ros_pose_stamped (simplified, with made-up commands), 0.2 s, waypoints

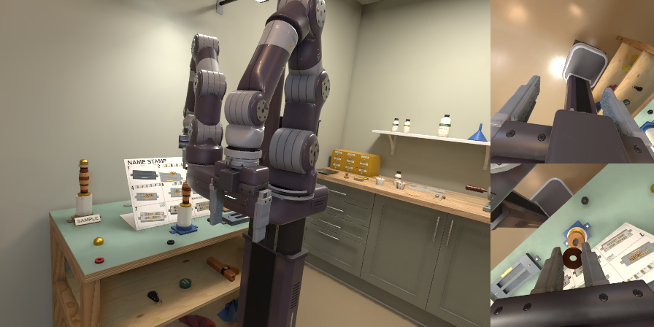R 14 -348 1131, 15 26 -95, 86 -51 0, 29. L 274 232 1147, -1 0 -100, 20 -98 0, 94. Base. Camera 627 600 1363, -69 -70 -18, -72 68 10
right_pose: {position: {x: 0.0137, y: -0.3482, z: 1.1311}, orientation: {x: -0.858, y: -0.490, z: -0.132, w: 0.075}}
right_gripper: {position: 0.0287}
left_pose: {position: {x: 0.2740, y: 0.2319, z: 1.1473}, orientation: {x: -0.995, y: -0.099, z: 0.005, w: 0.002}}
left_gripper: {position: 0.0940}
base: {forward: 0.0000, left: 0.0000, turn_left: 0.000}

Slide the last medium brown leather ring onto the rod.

right_pose: {position: {x: 0.0197, y: -0.3428, z: 1.1300}, orientation: {x: -0.858, y: -0.490, z: -0.132, w: 0.075}}
right_gripper: {position: 0.0000}
left_pose: {position: {x: 0.2741, y: 0.2319, z: 1.1473}, orientation: {x: -0.995, y: -0.099, z: 0.006, w: 0.002}}
base: {forward: -0.0001, left: 0.0000, turn_left: 0.000}
